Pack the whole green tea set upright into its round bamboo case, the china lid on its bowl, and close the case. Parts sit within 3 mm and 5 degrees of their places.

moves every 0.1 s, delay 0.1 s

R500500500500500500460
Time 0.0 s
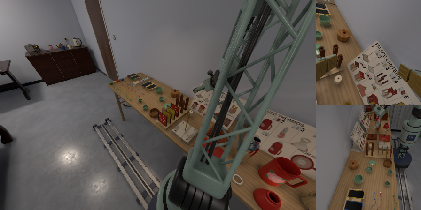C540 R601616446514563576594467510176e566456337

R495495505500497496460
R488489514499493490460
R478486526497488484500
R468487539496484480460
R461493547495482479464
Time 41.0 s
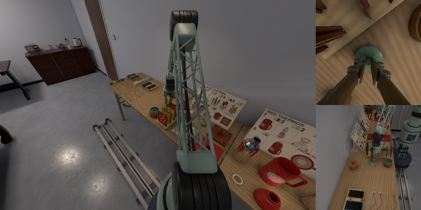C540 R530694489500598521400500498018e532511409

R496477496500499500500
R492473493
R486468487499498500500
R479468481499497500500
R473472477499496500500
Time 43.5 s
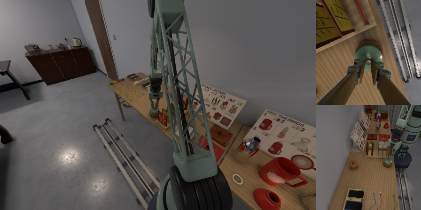C540 R494678455495598521402500478018e509489388

hold
hold
R500500500500500500532
hold
hold
hold
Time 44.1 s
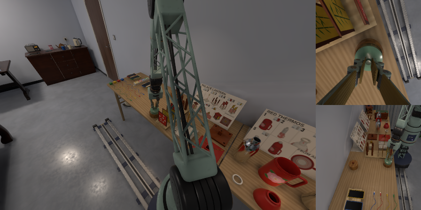C540 R494678455495598521402500478030e509489389

hold
hold
hold
hold
R502488502
R504476506501501500500
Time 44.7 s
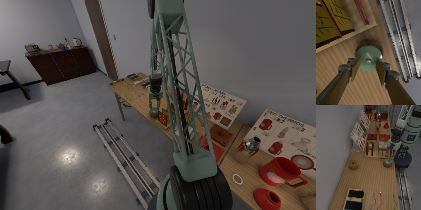C540 R494677455495598521402500478050e509488387

R511468515502502501500
R518469525501503501500
R525474533501504500500
R526481536502505500500
R528489539502505500500
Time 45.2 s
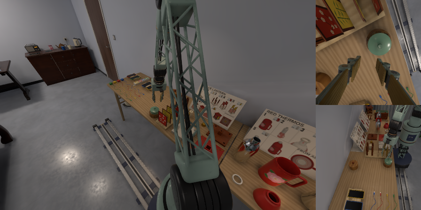C540 R504661470496597523401499484050e518482383

R529492540503505500500
R529495540503505500500
R530497539503505499500
R529499540504504499500
R529501540504504499500
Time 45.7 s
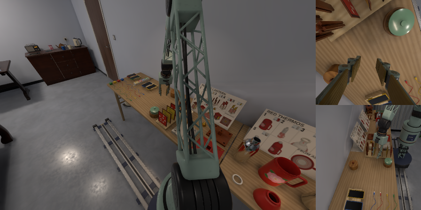C540 R520658492497596526400499493050e527489391

R530502540504504499500
R529504540504504499500
R529505540504504499500
R529507539504504499500
R529508539504504499500
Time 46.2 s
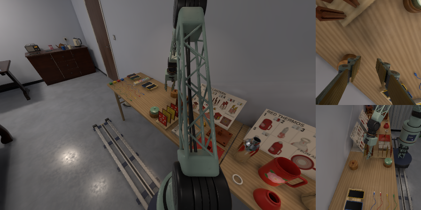C540 R535660514499596529400499500050e535501402

R529509540505504499500
R529511540505503499500
R528513538504503499500
R526514536504503499500
R522515532504502499500
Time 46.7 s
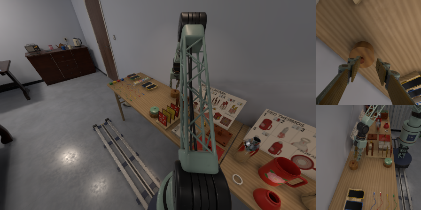C540 R550666536501595533400499506050e543517413

R516514522504502499500
R509513513
R503507505
hold
hold
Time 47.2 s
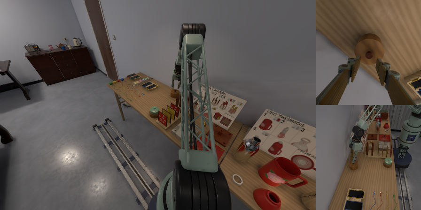C540 R555671543502594535400500508050e546524417

hold
hold
hold
R500511501
R500521501
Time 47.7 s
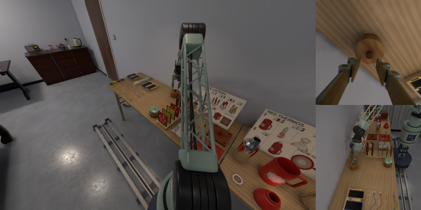C540 R555672543503593536400500508050e545524418

R500523501
R500516499
R500510499
R500508500
hold
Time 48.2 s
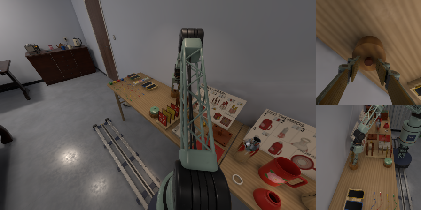C540 R555681543503593536400500508050e546529420

hold
hold
R500500500500500500469
hold
hold
hold
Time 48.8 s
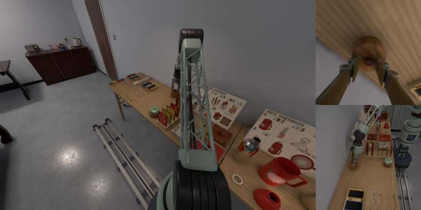C540 R555681543503593536400500508033e546529420

hold
hold
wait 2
R500493500
R499485498
R496476494
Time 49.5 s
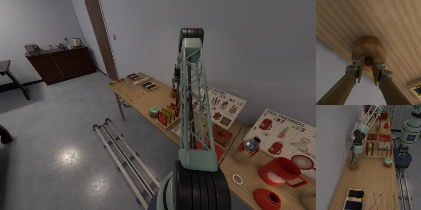C540 R555678542503593536400500508024e545527419

R492471489499499500500
R486468481499498500500
R481468473499498500500
R477472468499498500500
R475476466498498500500
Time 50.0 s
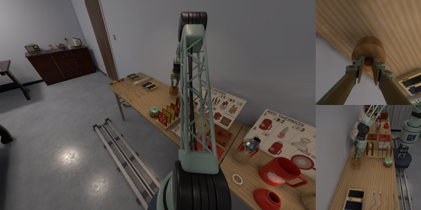C540 R548663532502593537400500505024e542513411

R474481464498497501500
R473484463498497501500
R473487462497497501500
R472488462497496500500
R472490462498496500500
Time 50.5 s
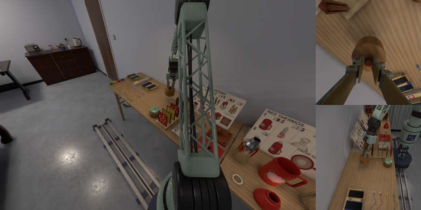C540 R532653510500593537400500499024e533492394

R471492461498496500500
R472493461498496500500
R472494461497496501500
R471495461498496501500
R471497461498496501500
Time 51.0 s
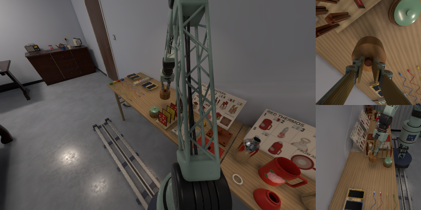C540 R517649488497593537400500492024e526480381

R471499460498495500500
R472500461498495500500
R471501461498495501500
R471503461498495501500
R473505463498495500500
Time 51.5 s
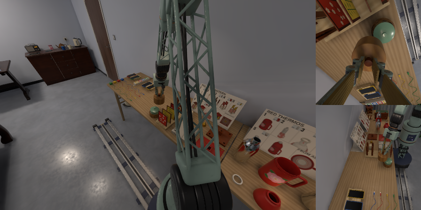C540 R502649466494593537401500483024e518472371

R476507468498495500500
R482509477
R488510486498498500500
R494507495
hold
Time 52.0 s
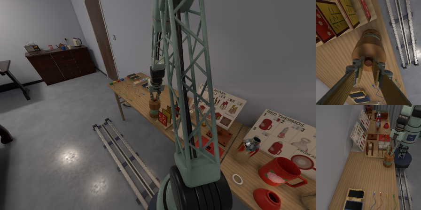C540 R494653455492593535402500478024e513471369

hold
hold
R500515500
R500529499
R500533501
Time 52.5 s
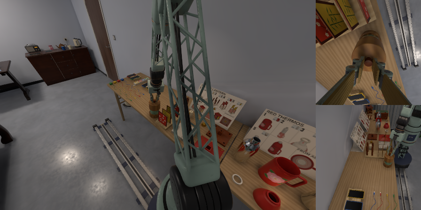C540 R494660455492594535402500478024e512475374

R500526499
R500519499
R500513499
R500508499
R500507500
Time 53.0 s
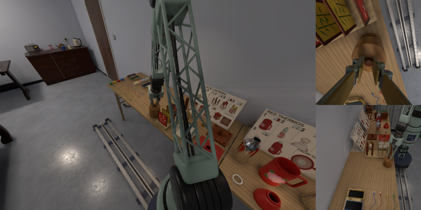C540 R494670455492593535402500478024e510482381

R500506500
R500505500
hold
hold
hold
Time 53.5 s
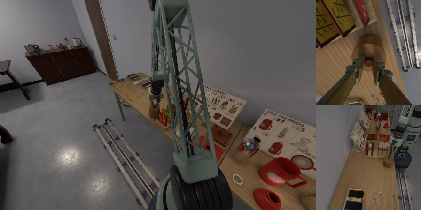C540 R494672455492593535402500478024e510483383

hold
R500500500500500500530
hold
hold
hold
hold
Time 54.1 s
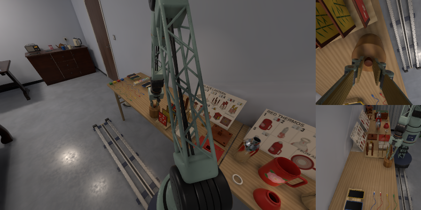C540 R494672455492593535402500478042e510483383

hold
hold
hold
R500490499
R500479498
R501466496
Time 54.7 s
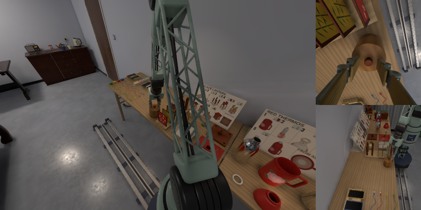C540 R494669454492593535402500478055e511480379

R501459496
R501456496
R501459497
R501475498
R500492499
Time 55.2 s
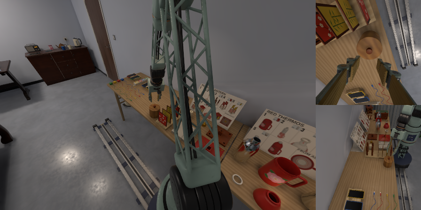C540 R494647453492593535402500478055e515467363

hold
R500501500
hold
hold
hold
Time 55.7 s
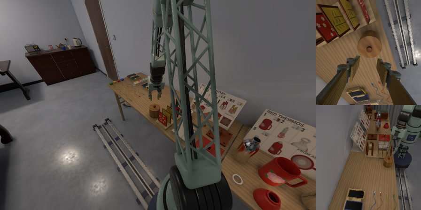C540 R494647452492593535402500478055e515467363

hold
hold
hold
hold
hold
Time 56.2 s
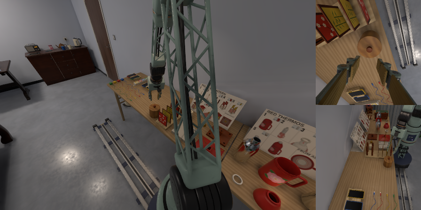C540 R494647452492593535402500478055e515467363

hold
hold
hold
hold
hold
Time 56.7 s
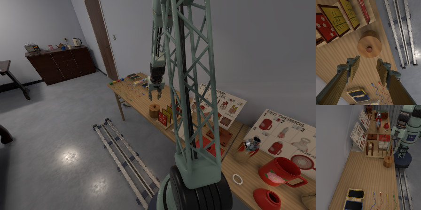C540 R494647452492593535402500478055e515467363

done
